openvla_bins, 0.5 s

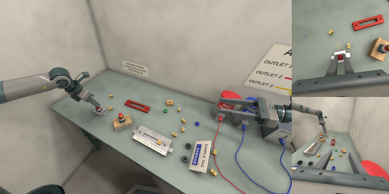R 374 41 533, -82 -12 57, 52 -60 61, 69. L -307 46 685, 20 49 85, 84 36 -40, 21. Base. Head 8 44. Camera 1436, 0 -72 -70

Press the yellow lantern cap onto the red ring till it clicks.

128 128 128 128 128 128 138 128 133 133 136 128 128 1 128 128 128 128 128
